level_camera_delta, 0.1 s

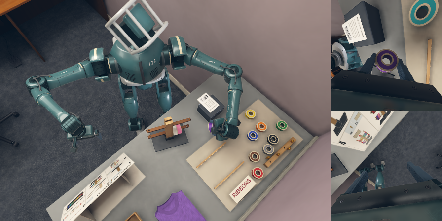R -397 1052 320, 0 100 0, -98 0 -19, 110. L 249 1167 421, -19 89 42, 19 45 -87, 57. Base. Camera 1274, -1 91 41, 100 1 0

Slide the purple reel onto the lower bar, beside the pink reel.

R500500500 L481503507508489513494 B500500500
